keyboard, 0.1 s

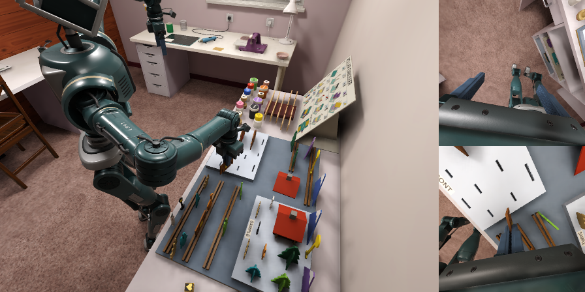R 31 632 541, 1 100 0, 75 -1 -66, 2. L -281 400 1070, 0 100 0, 41 0 -91, 110. Base. Camera 1601, 0 71 71, 100 0 0

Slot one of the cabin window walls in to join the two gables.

R> d10 r8 w19 e6 x2
